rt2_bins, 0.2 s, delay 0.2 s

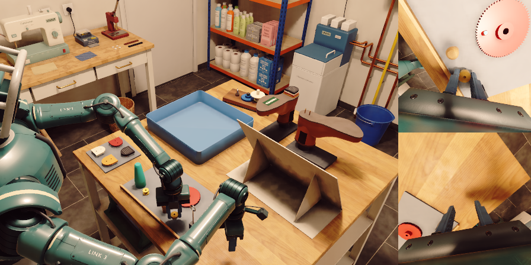R 552 -320 110, 0 -1 -100, -38 -93 0, 46. L 463 -98 43, 1 0 -100, 93 -36 1, 25. Base. Camera 178 -831 985, 37 71 -60, 88 -47 0

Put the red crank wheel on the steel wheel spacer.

0 142 160 124 128 128 118 149 121 155 144 126 128 138 255 128 128 128
